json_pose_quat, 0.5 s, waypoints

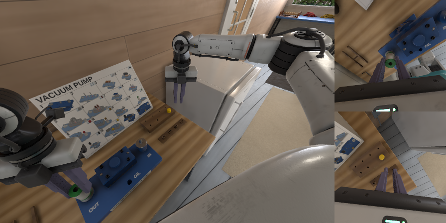R 537 -279 918, 0 0 -100, -40 -92 0, 17. L 314 151 931, -17 3 -98, -17 -99 0, 32. Base. Camera 143 -34 1312, 63 -29 -72, -42 -91 0
{"right": {"position": [0.537, -0.279, 0.918], "rotation": [0.000, 0.979, -0.205, 0.000], "gripper": 0.017}, "left": {"position": [0.314, 0.151, 0.931], "rotation": [0.008, -0.993, 0.085, 0.088], "gripper": 0.032}, "base": [0.000, 0.000, 0.000]}

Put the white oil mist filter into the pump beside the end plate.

{"left": {"position": [0.314, 0.151, 0.921], "gripper": 0.029}}
